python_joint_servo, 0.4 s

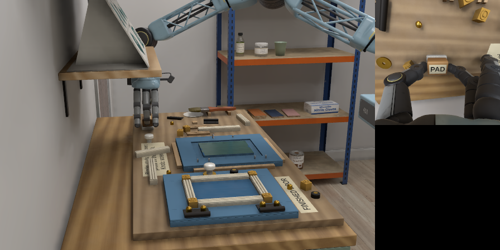R joints 29 58 22 62 -13 65 -104, 882 -241 59, -1 11 -99, -6 99 11, 42, tips 0 -34 175, 30 108 170, 0 31 177, -30 105 171. Torso joints 530. Base. Camera 743 1292 507, 0 -95 -30, -100 1 -1
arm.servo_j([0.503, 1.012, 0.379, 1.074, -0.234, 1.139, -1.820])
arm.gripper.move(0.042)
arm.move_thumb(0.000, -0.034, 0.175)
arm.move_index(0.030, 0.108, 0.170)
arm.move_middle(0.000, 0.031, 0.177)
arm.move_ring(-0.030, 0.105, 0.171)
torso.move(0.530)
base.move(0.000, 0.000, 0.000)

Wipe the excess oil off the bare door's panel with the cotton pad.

arm.servo_j([0.541, 0.902, 0.385, 1.236, -0.213, 1.084, -1.750])
arm.gripper.move(0.027)
arm.move_thumb(0.000, -0.012, 0.168)
arm.move_index(0.030, 0.105, 0.172)
arm.move_middle(0.000, -0.001, 0.164)
arm.move_ring(-0.030, 0.096, 0.176)
